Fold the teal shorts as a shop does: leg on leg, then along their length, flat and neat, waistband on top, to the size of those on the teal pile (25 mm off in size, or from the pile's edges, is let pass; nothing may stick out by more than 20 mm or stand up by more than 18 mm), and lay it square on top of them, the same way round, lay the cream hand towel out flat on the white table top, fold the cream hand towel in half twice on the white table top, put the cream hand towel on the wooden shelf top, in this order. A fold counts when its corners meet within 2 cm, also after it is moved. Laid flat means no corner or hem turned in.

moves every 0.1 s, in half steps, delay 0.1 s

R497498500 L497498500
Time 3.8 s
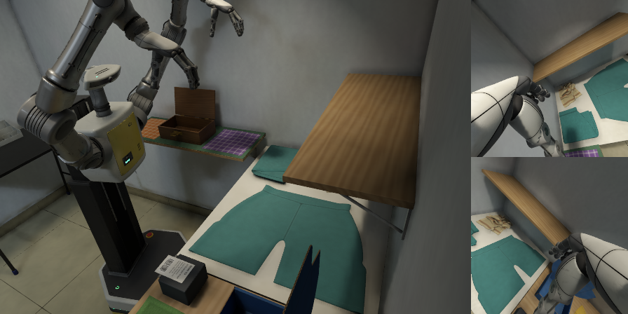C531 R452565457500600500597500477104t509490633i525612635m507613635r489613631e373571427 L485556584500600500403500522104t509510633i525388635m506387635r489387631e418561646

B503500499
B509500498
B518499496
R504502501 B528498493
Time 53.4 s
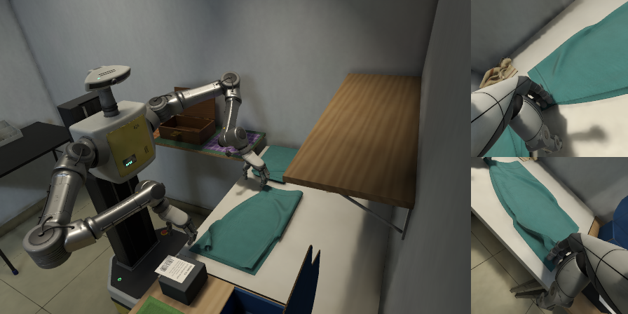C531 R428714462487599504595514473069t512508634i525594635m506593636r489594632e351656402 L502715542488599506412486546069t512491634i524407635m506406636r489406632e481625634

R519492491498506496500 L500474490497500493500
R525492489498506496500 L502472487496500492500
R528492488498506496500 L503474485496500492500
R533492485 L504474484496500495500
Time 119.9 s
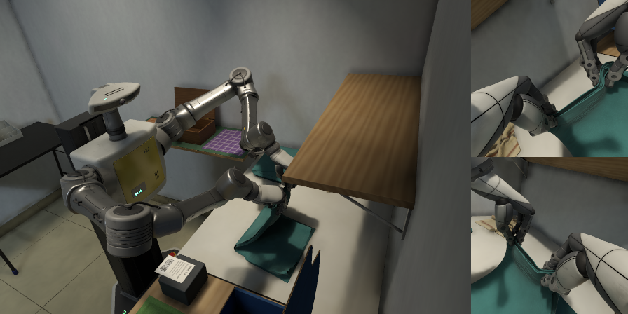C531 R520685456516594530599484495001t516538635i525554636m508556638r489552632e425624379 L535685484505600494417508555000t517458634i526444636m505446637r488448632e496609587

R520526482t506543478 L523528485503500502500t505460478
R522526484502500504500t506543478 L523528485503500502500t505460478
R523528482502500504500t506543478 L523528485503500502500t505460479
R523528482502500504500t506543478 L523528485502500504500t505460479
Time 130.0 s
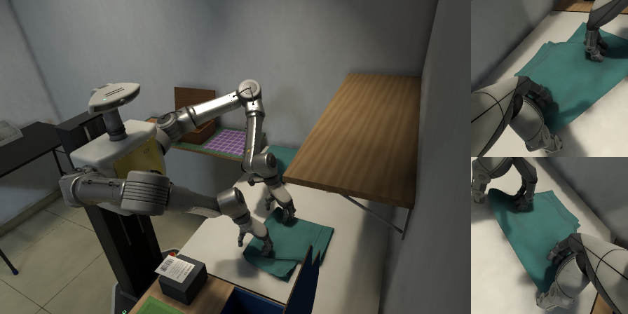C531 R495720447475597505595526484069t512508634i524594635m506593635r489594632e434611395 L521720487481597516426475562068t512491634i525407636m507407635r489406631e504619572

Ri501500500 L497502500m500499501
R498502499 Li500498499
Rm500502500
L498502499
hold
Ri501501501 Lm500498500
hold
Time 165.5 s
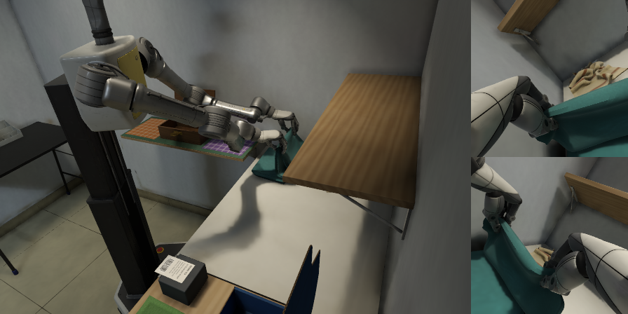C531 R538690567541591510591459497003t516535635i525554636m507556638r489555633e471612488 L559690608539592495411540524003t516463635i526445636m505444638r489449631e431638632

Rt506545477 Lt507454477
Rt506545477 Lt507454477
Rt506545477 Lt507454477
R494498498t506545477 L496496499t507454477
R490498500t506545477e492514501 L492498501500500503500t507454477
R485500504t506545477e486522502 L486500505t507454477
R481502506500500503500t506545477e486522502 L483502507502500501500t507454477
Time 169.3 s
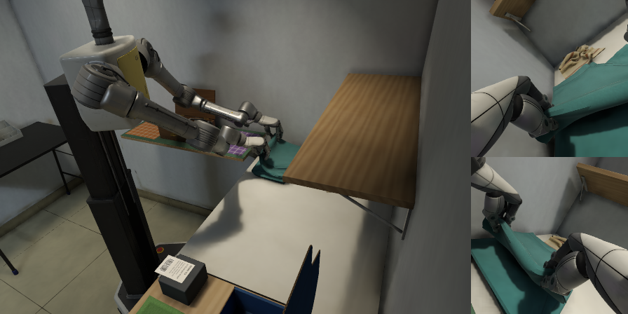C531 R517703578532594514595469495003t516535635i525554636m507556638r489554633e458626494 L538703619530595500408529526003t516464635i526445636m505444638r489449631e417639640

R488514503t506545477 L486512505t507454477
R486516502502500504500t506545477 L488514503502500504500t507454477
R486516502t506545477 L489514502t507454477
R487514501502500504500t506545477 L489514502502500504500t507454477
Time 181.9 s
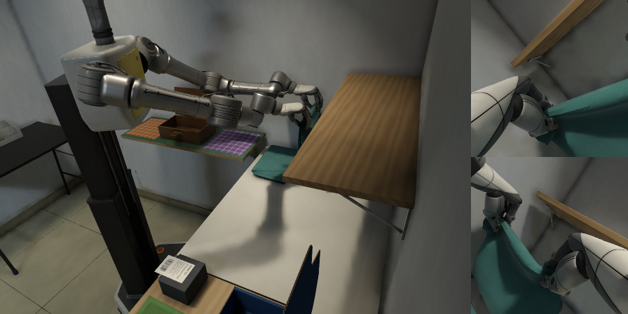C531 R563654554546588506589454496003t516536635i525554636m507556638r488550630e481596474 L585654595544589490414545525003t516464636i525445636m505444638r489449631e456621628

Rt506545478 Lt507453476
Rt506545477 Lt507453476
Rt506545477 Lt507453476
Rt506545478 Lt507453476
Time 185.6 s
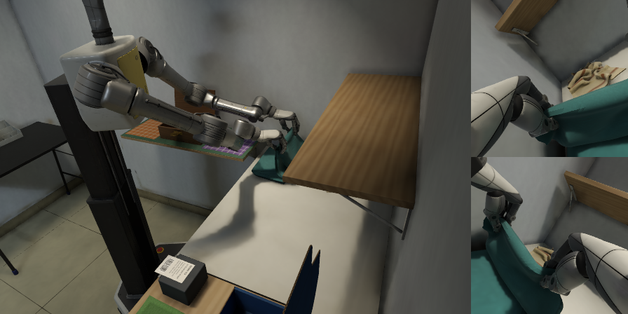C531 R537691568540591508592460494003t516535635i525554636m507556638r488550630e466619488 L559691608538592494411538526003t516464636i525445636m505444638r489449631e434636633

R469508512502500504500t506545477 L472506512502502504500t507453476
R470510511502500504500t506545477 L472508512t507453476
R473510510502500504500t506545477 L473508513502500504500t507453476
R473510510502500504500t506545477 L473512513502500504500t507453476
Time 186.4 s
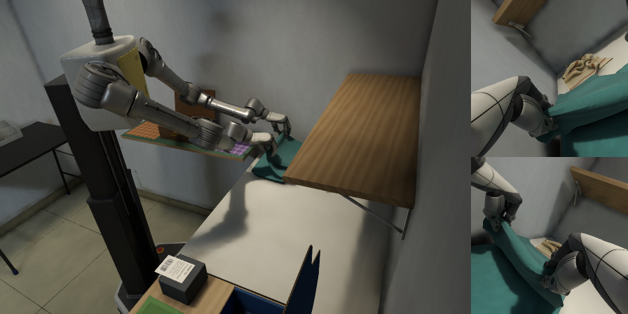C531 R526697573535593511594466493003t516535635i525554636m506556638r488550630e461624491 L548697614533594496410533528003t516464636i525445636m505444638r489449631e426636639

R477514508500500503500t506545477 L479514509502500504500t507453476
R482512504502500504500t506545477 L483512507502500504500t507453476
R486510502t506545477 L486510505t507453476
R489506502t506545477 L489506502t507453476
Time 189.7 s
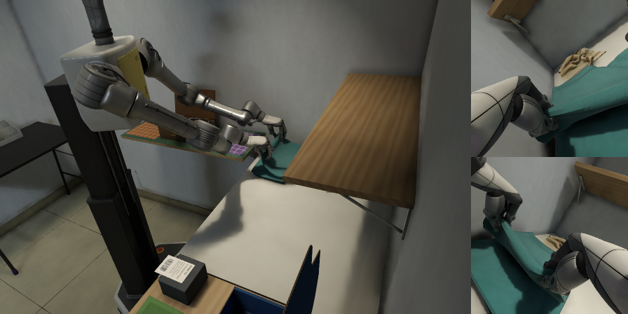C531 R521702576533594513594468493003t516535635i525554636m506556638r488550630e458626494 L543702616530595498409530528003t516464636i525445636m505444638r489449631e422637640

R485510504t506545477 L486510505500500503500t507453476
R483514503502500501500t506545477 L484512506500500503500t507453476
R485514504t506545477 L484512506t507453476
R485514504502498504500t506545477 L486514505500500503500t507453476
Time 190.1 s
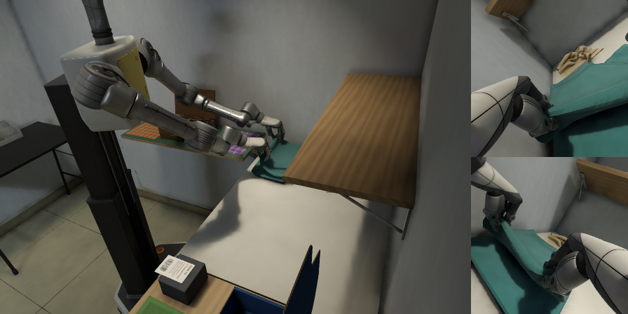C531 R518705577531594513595469492003t516535635i525554636m506556638r488550630e456628495 L540705618529596498408528529003t516464636i525445636m505444638r489449631e421637641

R486514505t506545477 L488514503502500504500t507453476
R488514503500500503500t506545477 L488514503t507453476
R486514502502500504500t506545477 L488514503502500504500t507453476
R489514502t506545477 L490514503502500504500t507453476
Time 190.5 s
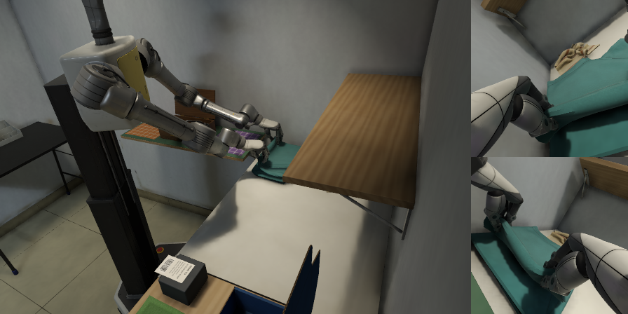C531 R516708579529595514596471493003t516535635i525554636m506556638r488550630e453629497 L538708619527596499408526529003t516464636i525445636m505444638r489449631e420638641

R492512501503500502500t506546477 L492512501t507453476
R493510500t506546477 L492510501500500503500t507453476
R493508500500500503500t506546477 L494508501502500504500t507453476
R494504498500500503500t506546477 L496504499t507453476
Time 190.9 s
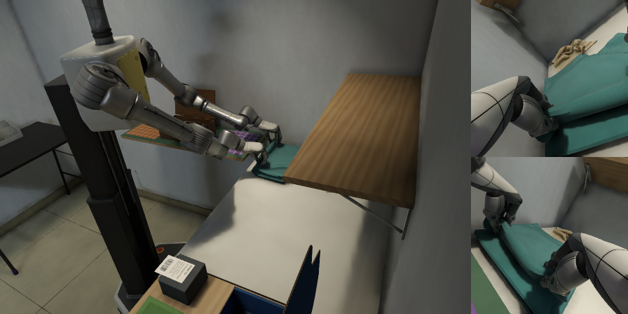C531 R514712580528595516596473492003t516535635i525554636m506556638r488550630e451631498 L536712620525597500407524529003t516464636i525445636m505444638r489449631e420638640

Rt506546477 Lt507453476
Rt506546477 Lt507453476
Rt506546477 Lt507453476
Rt506546477 Lt507453476
Rt505541481i494479490m499487492r500500499 L498498499t505458480i495520490m501513492r500501499
R496496499t501519493i498499498m500504497r500509501 L496496499t501482493i499499500m502497497r500487501
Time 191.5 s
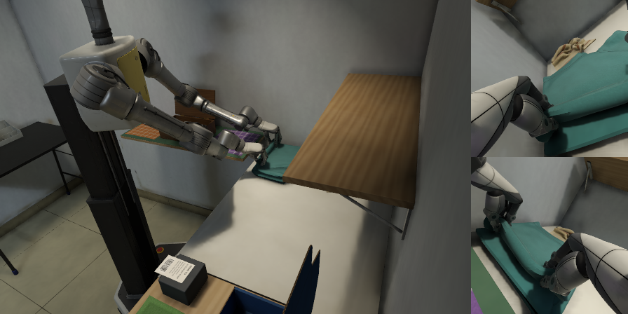C531 R514712580527595516596474492004t516535635i525554636m506556638r488550630e451631499 L536712620524597501407523529003t516464636i525445636m505444638r489449631e420638640

R494494498t498492499i500522501m500522498r500530503 L496494499t498510499i501479500m501484498r500475502
R494492498t497480499i500525500m500526498r500532502 L496492499t497520499i501474500m499474499r500474501
R494492498t496475500i499523499m500523499r501524499 L496492499t496525499i499475498m499476498r500483499
R494492498t497484499i499515498r500510498 L494492498m499485499r500490499
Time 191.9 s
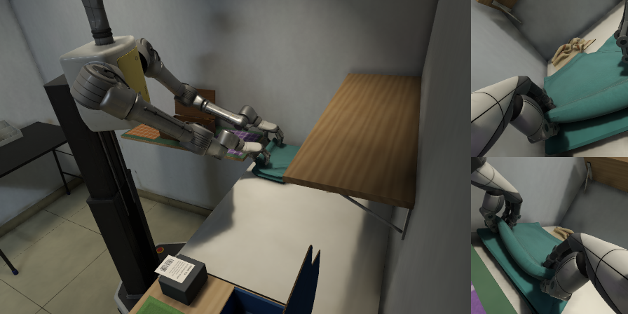C531 R513712580527595516596474492036t514525634i525575636m507578635r488579633e451631498 L536712620524597501407522529035t514475635i526424636m507424636r489423633e419638641

R494494498t499496500i500507499m500504500 L494494498t499505499i499495499r500493499
R494494498t500501500i500502500 L494494498t500499500m500500501
R494494498m500499500e505494504 L494494498
R494494498 L493494500
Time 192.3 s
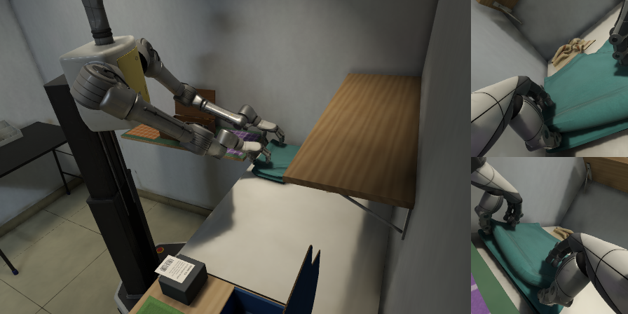C531 R512711580527595516596474492053t513516634i525585635m507585635r488585631e451631497 L535711620524597501407523529053t513484634i524415635m506415635r489415631e418637642

R492496497t500501500 L493494500
R491496499 L493496500
R491496499 L493496500
R493496500 L493496500
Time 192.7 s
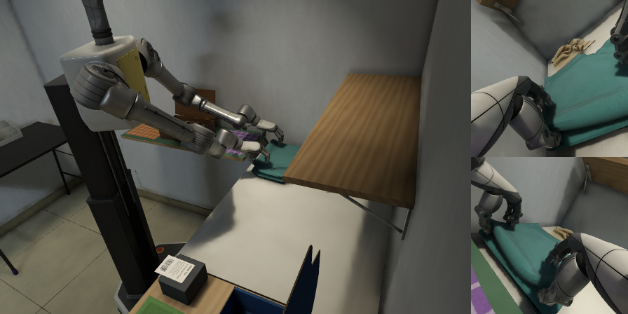C531 R511710580527595516596474492052t513517634i524585635m507585635r488585631e452631497 L534711621524597501407523529052t513483634i524415635m506415636r489414631e417637642

R494496498 L493494500
R491496499 L492496501
R491496499 L492496501
R491496499 L493496500
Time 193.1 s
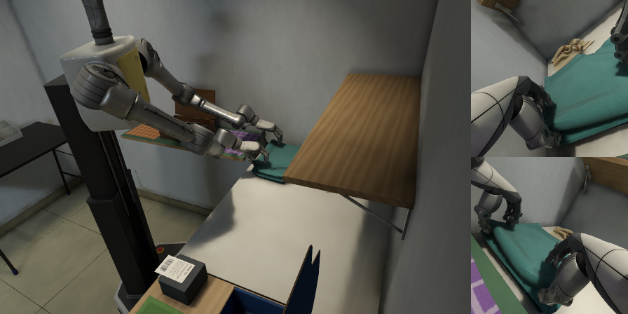C531 R510710580527595516596474492052t513517634i524585635m507585635r488585631e452631496 L532710621524597501407522529052t513483634i524415635m506415636r489414631e416637643

L493496500
hold
R497498498
hold
hold
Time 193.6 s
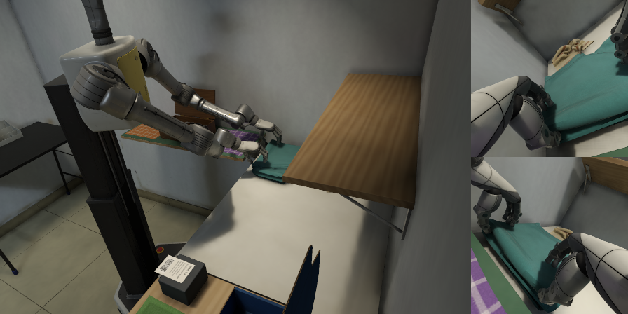C531 R509710580526595516596474492052t513517634i524585635m507585635r488585631e452631496 L532710622524597501407522529052t513483634i524415635m506415636r489414631e415637644

R496494499 L496494499
R491490499 L493490500
R488484499 L487484501e496490512
R487480498 L484480501e494488515
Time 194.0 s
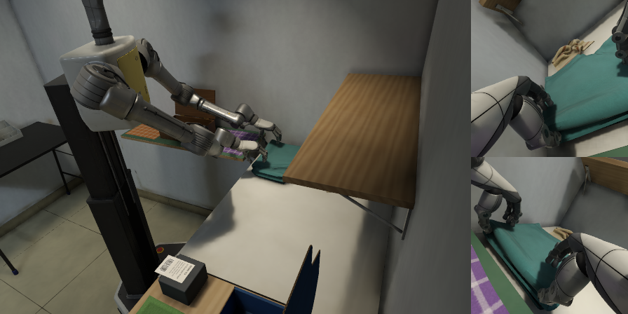C531 R508709580527595516596474492052t513517634i524585635m507585635r488585631e452631496 L531709622524597501407523529052t513483634i524415635m506415636r489414631e415637644

R486476495 L487476501e494488515
R487474493 L490472500e495488514
R489472492 L492472497e498488513
R490472490 L492472497
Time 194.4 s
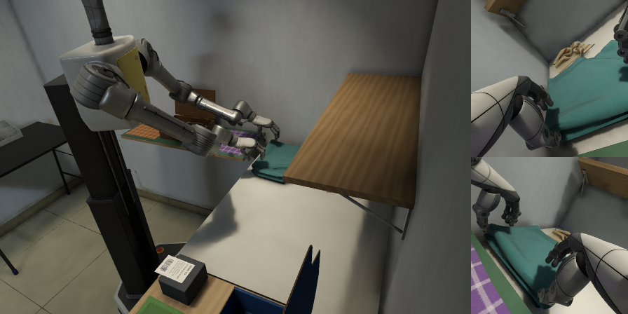C531 R506704580527595516596474492052t513517634i524585635m507585635r488585631e455630493 L529704622524597501407523529052t513483634i524415635m506415636r489414631e412635647

R489472487 L494472498
R489472487 L494472498
R489472485e514490483 L495472496
R489472485e516488482 L495470496
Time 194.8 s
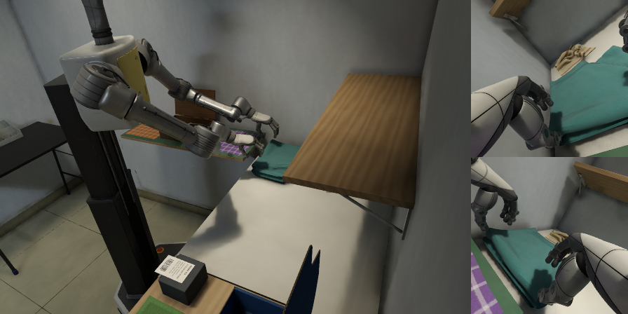C531 R504698577527595516596474492052t513517634i524585635m507585635r488585631e457629488 L528699622524597501407523529052t513483634i524415635m506415636r489414631e411632650

R490474483 L495472496
R491476486 L497476498
R492482487 L500482497
R493488493 L498486499
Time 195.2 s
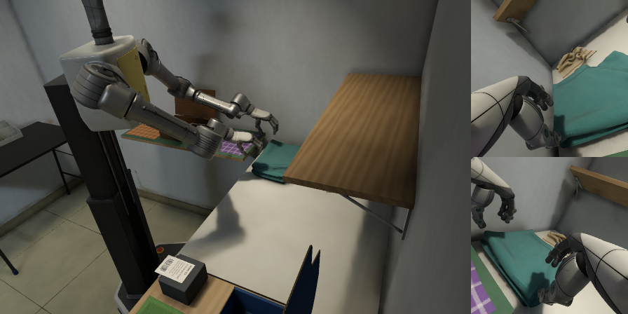C531 R502693574527595516596474492052t513517634i524585635m507585635r488585631e460627484 L527694622524597501407522529052t513483634i524415635m506415636r489414631e410630653

R496492495
hold
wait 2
L498496496
Lt500498500i500501500m500502499r500502500
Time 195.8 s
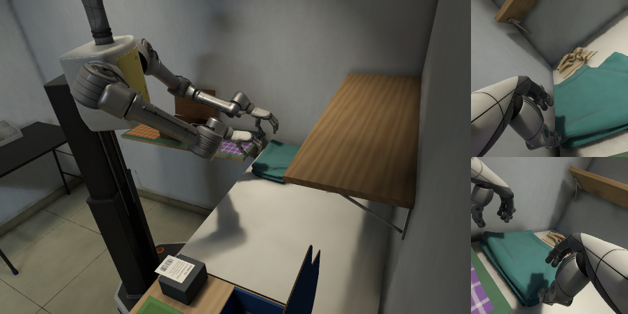C531 R502692574526595516596475492052t513517634i524585635m507585635r488585631e461627482 L527693622524597501407522529052t513483634i524415635m506415636r489414631e410629653

L498500499t501495500i500505500m500505499r500505500
L500502503499500502500m500505500
L502506504498502506500t501496500i500504500m500504500r500505500
L504508505500502507500t501497500i500504500m500504500r500505500
L504512508499502509500t500497500i500504500m500505500r500505500
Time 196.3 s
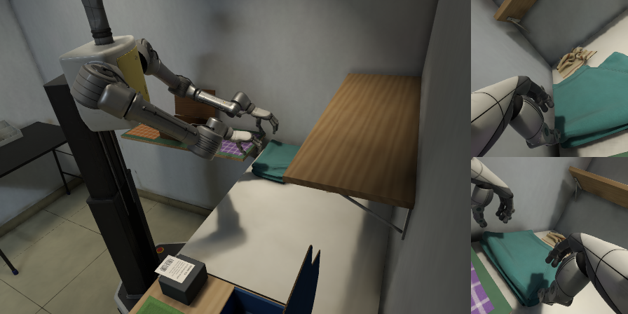C531 R502692574526595516596474492052t513517634i524585635m507585635r488585631e461627482 L528693622522598500407521530042t514479634i524420635m506420635r489419631e412628654

L504512508499504509500t500497500i500504500r500505500
L504514508499504509500t500497500i500504500m500504500r500505500
L503514507498502506500t500497500i500504500m500504500r500505500
L503512507498502506500t500497500i500504500m500504500r500505500
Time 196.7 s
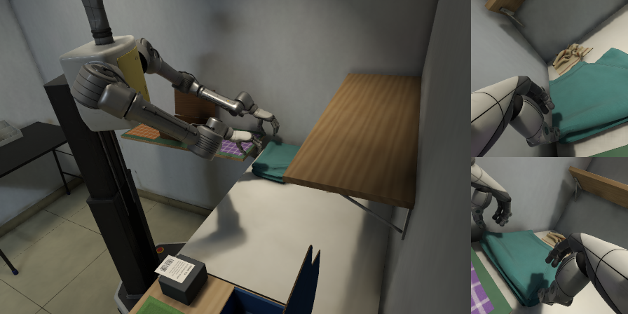C531 R502692574526595516596475492052t513517634i524585635m507585635r488585631e461627482 L529697624516599498406515532034t514475634i524425635m506426635r489426631e417624656

L501514506498502506500t500497500i500504500m500504500r500505500
L502514504499502504500t501497500i501504500m500504500r500505500
L500514503499500504500t501497500i501504500m500504500r500505500
L502512501t501496500i500504500m500504500r500505500
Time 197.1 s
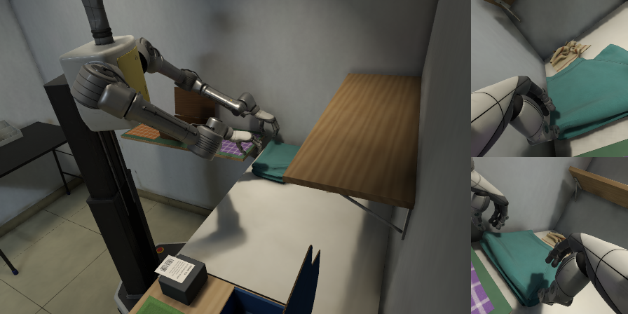C531 R502692574526595516596475492052t513517634i524585635m507585635r488585631e461627482 L530701626512599497406512533026t515472634i525430635m506431635r489432631e421621656

L498514499i500504500m500504500r500505500
L497516498500502500500t501496500i500504500m500504500
L497516498t501496500i500504500m500504500
L498516499500500500500i500505500m500504500
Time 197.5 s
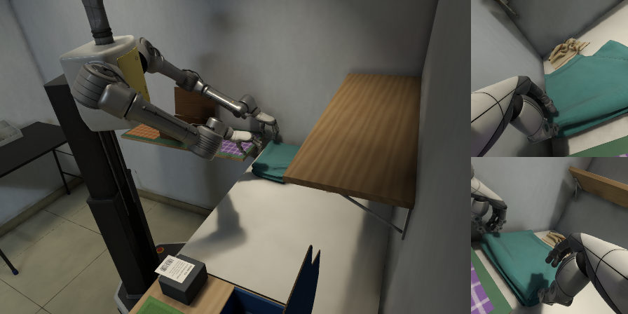C531 R502692574526595516596475492052t513517634i524585635m507585635r488585631e461627482 L530704626510599496406511533017t516468634i525435635m506436635r489438631e423622655

L497516498t501497500
L497516498t500497500
L497516498t501497500
L500516497t501497500
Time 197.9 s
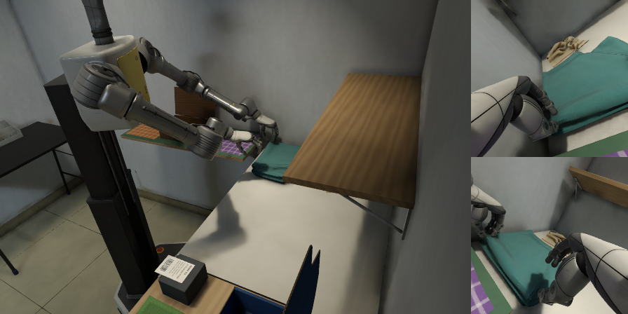C531 R502692574526595516596475492052t513517634i524585635m507585635r488585631e461627482 L530709626510599496406511533008t516464634i525439635m506440635r489439631e424623653

L500514497t500501500r500501500
L498514499t500495499i499504499m500502500r500504500
L497512498t500500501i499500500m500499500r499500500
L497508498m500499500
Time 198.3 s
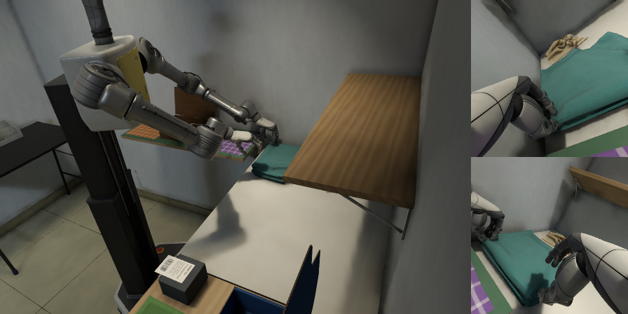C531 R502692574526595516596475492052t513517634i524585635m507585635r488585631e461627482 L530712626510599496406511533006t517462634i525440635m506440635r489440631e425625651

L497506498t500493498i500504499m500502499r500502500
Lt501484494i499509497m500505499r501506500
Lt501485495
Lt500491497i499504499r500504500
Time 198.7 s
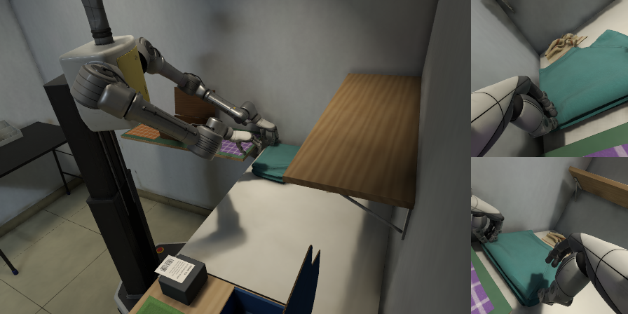C531 R502692574526595516596474492052t513517634i524585635m507585635r488585631e461627482 L530714626510599496406511533000t517457633i524444634m506442634r489442632e425626651

Lt500496499i500503499m500501500r500503500
Lt499500500i500502500m500500501
L497494498t499501501i500501500m500499501
L497490498t499502501r500502499
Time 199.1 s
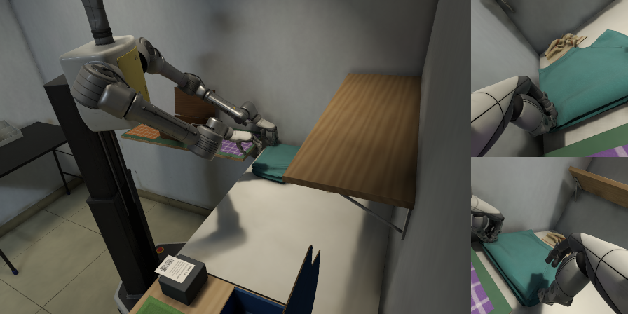C531 R502692574526595516596475492052t513517634i524585635m507585635r488585631e461627482 L530714626510599496406511533000t518455633i525444635m506444634r489445632e425626651

L497484498r500503499
L500478497
L500474497t500501500
L501472496
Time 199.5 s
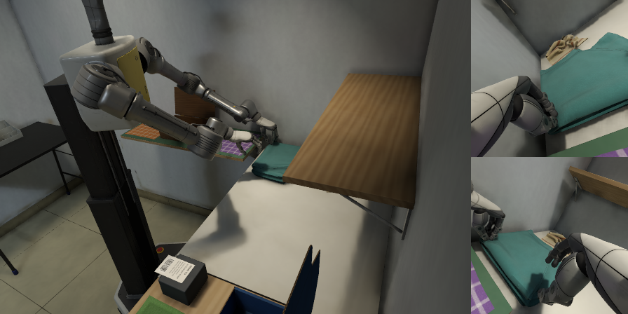C531 R502692574526595516596475492052t513517634i524585635m507585635r488585631e461627482 L530711626510599496406511533000t517457634i524444635m506444635r489448631e424625652

L499474492501498498500t500501500i500500501
L497474483504496495500t500502501i500495501m500496501r500492500
L495476479506494495500
L494478478507492493500r500492500
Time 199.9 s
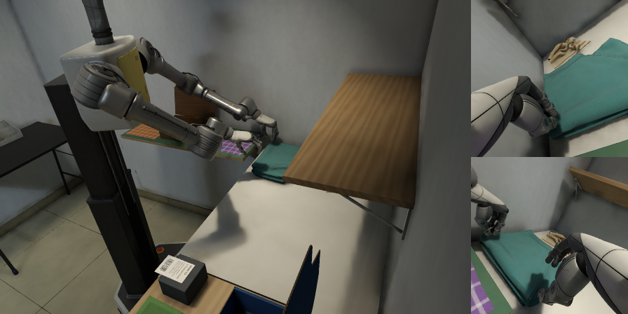C531 R502692574526595516596475492052t513517634i524585635m507585635r488585631e461627482 L530706624512599498406512531001t517459634i524442636m506441635r489445631e422625652

L493482475507492490500
L494484478507492490500
L494486481506492492500
L495490486504494495500
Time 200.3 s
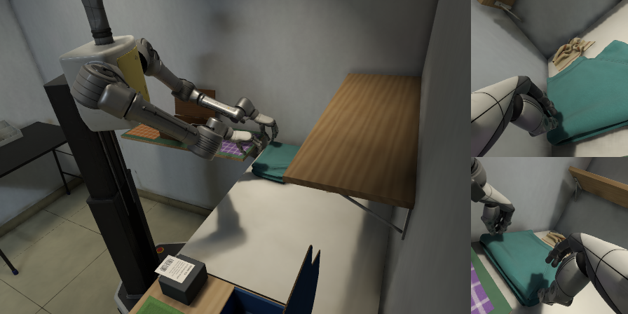C531 R502692574526595516596475492052t513517634i524585635m507585635r488585631e461627482 L530702620518598504405516526004t517460635i524439636m506440636r489439631e416633648

L496496492
L498498496501500498500
hold
hold
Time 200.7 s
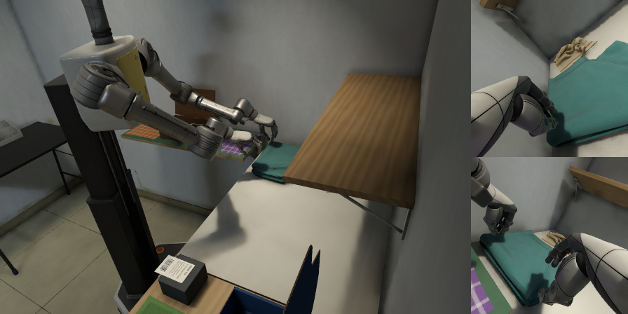C531 R502692574526595516596475492052t513517634i524585635m507585635r488585631e461627483 L530701619519598506405517525004t517460635i524439636m506440636r489439631e413636646

R500498500499496502500t500502500i500498500m500499500r500498500 L496498495
R502498504496494502500t501505500i500495500m500495500r500495500 L495496494499500502500
R507498507495490504500 L493496493498500503500
R507500510494486505500t501504500i500495500m500495500r500495500 L491498491496502505500
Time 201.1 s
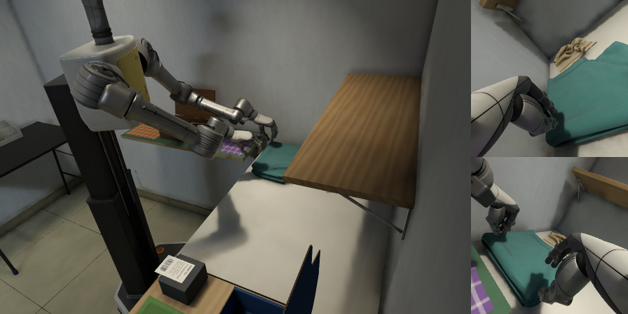C531 R502693575525596514597476496046t514520634i524582635m507582635r488582631e461626483 L529701618519598505405517525004t517460635i524439636m506440636r489439631e413636646

R509500511493484507500t501504500i500495500m500495500r500495500 L490500490498502506500
R509502514491482509500i500495500r500495500 L488498489497502508500
R511504513491482509500t501504500i500495500m500495500r500495500e517474514 L488498489495502506500
R511506513491482506500t501504500i500495500m500496500r500495500 L490500490496500505500
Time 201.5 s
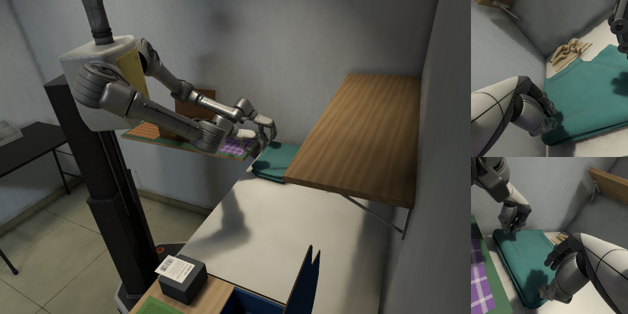C531 R504694578518598511598481509036t514524634i524575635m507576635r488576631e464623484 L527701617514599503404513526004t517460635i524439636m506440636r489439631e414634647

R509506511491484506500t501504500i500495500m500496500r500495500 L490500490496500505500
R506508512493486507500t501504500i500495500m500496500r500495500 L490500490498502506500
R506510509495488506500t501504500i500495500m500496500r500495500 L491502491499502504500
R507510507495488504500t501504500i500495500m500496500r500495500 L493502493498500503500
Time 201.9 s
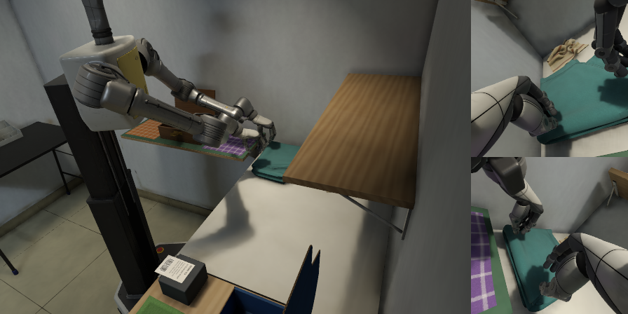C531 R506696580512599506597487521025t515529634i524569636m507571635r488570631e466619488 L525702615510599501404510526004t517460635i524439636m506440636r489439631e415633648

R505512506495490504500t501504500i500495500m500495500r500495500 L493502493498500503500
R503512507496490505500t501504500i500495500m500495500r500495500 L495502494498500503500
R504514505498492503500t501504500i500495500m500495500r500496500 L495504494
R503516502496494502500t501504500m500495500r500497500 L496504495499502502500
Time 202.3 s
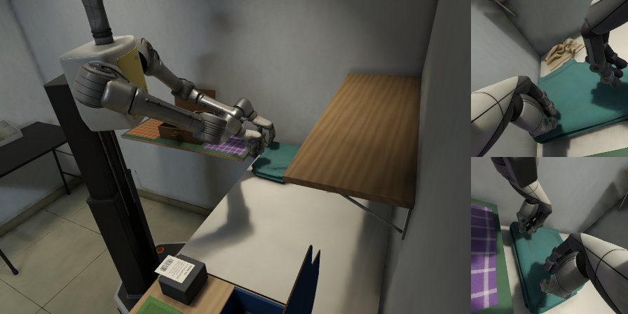C531 R508699582508600504595491529015t516533634i524563636m507565635r488563631e466618490 L524703614508600499404508526004t517460635i524439636m506440636r489439631e415632649

R502516501t501504500m500496500 L495504496
R500516500499498502500t501504500 L497504498
R497520500500498500500t501504500 L495510496
R498522499500498500500t500505499i500497499m500498500 L497512498
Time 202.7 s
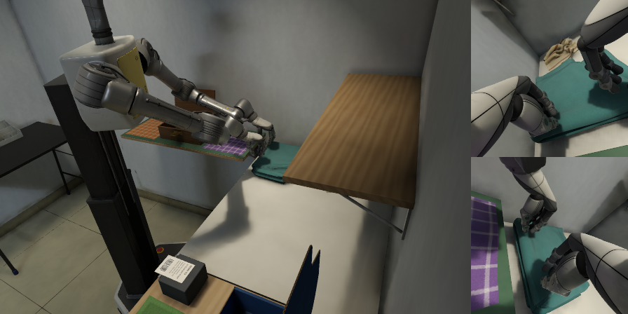C531 R508703583507600502595493531006t517538634i524561636m507561635r488561631e464619493 L524705613507600498404508527004t517460635i524439636m506440636r489439631e416632648

R498528499t500500501i501500500m500500501e486510517 L497518498
R497534498t500500501i500501500m500501500e482514519 L498524499
R497530498m500501500e479516519 L498526499
R498524496e481514516 L498524499
